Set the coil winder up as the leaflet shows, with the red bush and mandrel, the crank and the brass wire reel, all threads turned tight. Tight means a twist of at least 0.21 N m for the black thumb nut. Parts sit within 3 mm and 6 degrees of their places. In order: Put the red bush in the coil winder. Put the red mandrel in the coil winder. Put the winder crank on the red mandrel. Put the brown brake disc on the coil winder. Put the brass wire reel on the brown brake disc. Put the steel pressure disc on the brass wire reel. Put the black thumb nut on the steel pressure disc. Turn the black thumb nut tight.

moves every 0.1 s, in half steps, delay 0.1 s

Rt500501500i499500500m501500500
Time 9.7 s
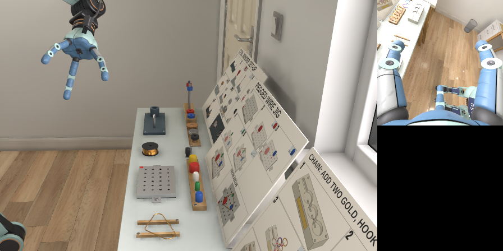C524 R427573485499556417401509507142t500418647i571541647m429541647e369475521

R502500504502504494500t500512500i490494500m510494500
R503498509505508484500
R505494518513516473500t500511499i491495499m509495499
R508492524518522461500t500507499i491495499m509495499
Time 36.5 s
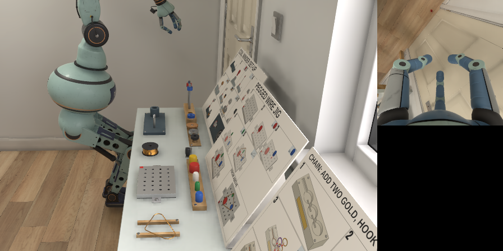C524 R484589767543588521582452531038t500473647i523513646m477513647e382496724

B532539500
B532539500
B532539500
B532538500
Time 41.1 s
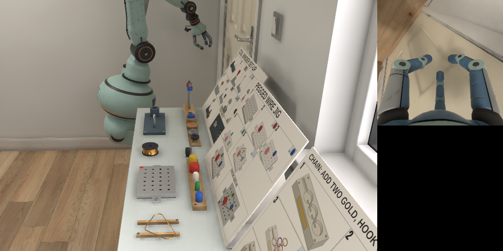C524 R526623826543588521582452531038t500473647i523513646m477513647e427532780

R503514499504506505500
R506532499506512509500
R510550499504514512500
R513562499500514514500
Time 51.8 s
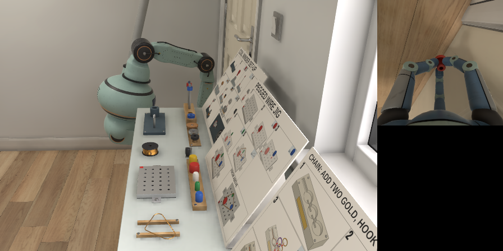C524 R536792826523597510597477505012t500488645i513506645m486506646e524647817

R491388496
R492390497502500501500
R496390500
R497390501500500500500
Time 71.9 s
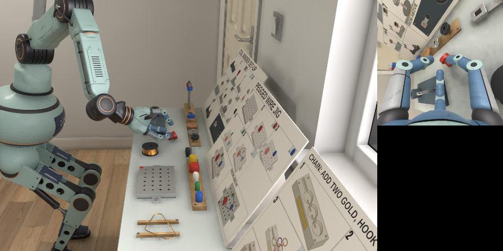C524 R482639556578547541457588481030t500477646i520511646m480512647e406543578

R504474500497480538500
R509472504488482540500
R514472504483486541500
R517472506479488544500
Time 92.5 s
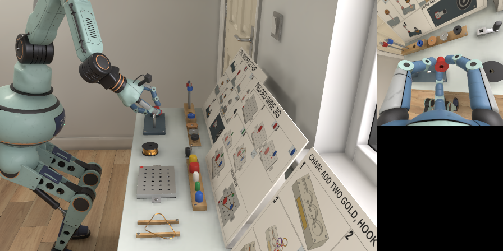C524 R472620558566567534465567435023t500483644i520508645m481509645e397522592

R500484574457442527500
R495492578458442525500
R492496578457442522500t500506497i484496493
R494496579457440522500
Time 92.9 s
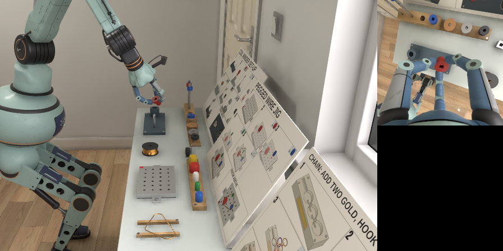C524 R471617574537588530490536407023t500483644i520508645m481509645e397515606

R493498581455438521500
R492498578456438519500
R493498577459438516500
R493502569464442512500
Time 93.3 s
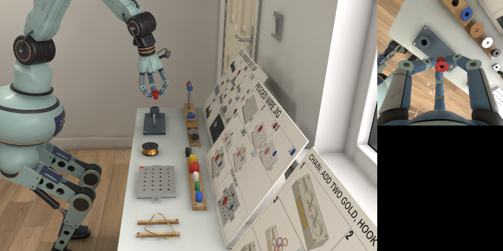C524 R469617591513599510531505405023t500483644i519509645m481509645e396511619

R494510561472452510500
R493518548482466510500
R495526533492482505500
R496532524m516496493
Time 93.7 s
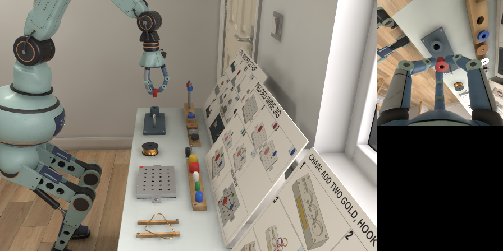C524 R468620603505600494560492420023t500483644i519509645m481509645e395509627

R497536515500500500500i484496493
R499538509
R500532504
R499520502i483496493
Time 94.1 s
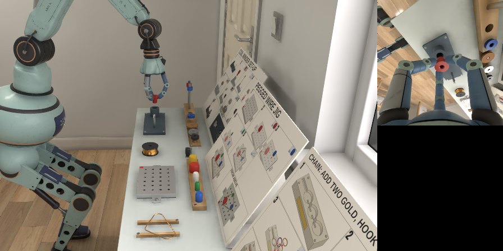C524 R467628606505600494560492421023t500483644i519509645m481509645e398511628

R500510500
R500504500
R500502500
hold
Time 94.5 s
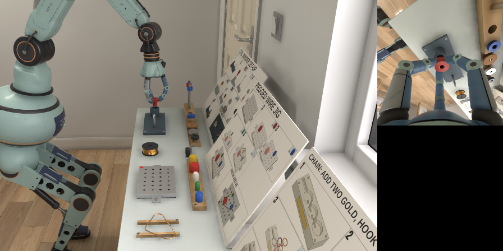C524 R467630606505600494560492421023t500483644i520509645m481509645e399512628

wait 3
R499502497
R499506497497500501500i483496493
R499510497
R498512499498500499500
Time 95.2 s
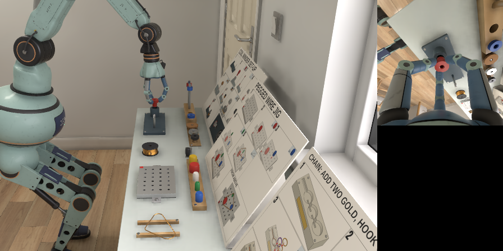C524 R467631606505600493560491421023t500483644i520509645m481509645e400512627

R498512499t500505498
R498510499
R500510500
R500512500
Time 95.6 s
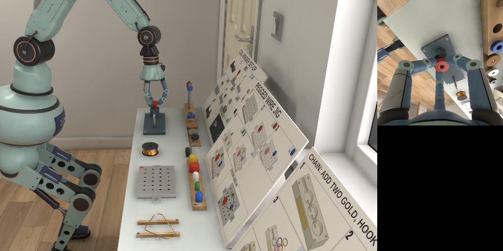C524 R467633605505600492560491421023t500483644i520509645m481509645e401513627

R500512500
R500510500
R500508500
R500506500
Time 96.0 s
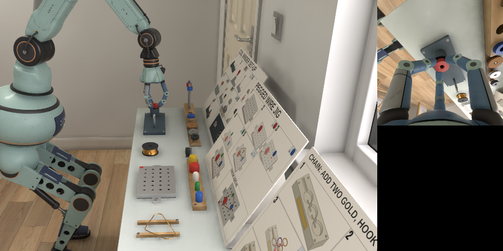C524 R467635605505600492560491421023t500483644i520509645m481509645e402514627

R500506500i483497493
hold
R500500500
hold
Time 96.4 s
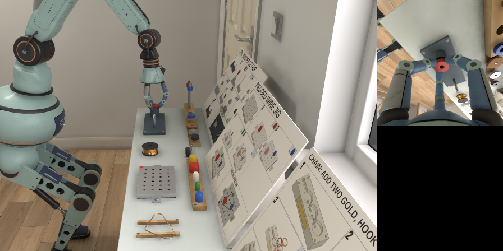C524 R467636606506600492560490421023t500483644i519509645m481509646e402514627

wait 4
Rt500504498i486495494m514495494
Rt500502499i493498498m507498498
Rt500499500i501500500m499500500
Rt500498500i502501500m498501500
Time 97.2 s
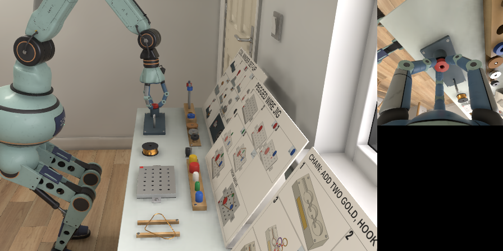C524 R467636605506600492560490421024t500483644i519509645m481509646e402514627

Rt500498500
hold
Ri500501500
hold
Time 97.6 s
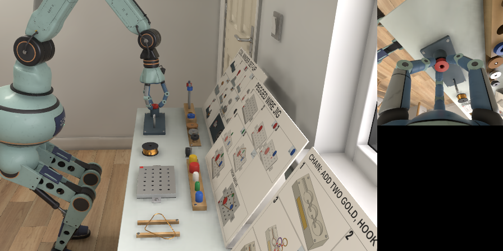C524 R467636605505600492560491421028t500481644i522510645m478510646e402514627

hold
R500484500i499500500
R502464501t500494503i501502501m500502501
R513450509502502501500t500498501i496499499m505500499
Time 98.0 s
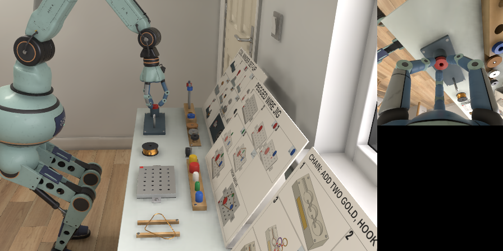C524 R467633605506600492560490421028t500481644i521511646m479510646e402514627

R530442520503504502500t500497502i499501501m501501501
R551442535504504505500t500502500i496499499m504499499
R567442548504504505500t500498501i502501501m499501501
R575444553503502502500t500499501i501500501
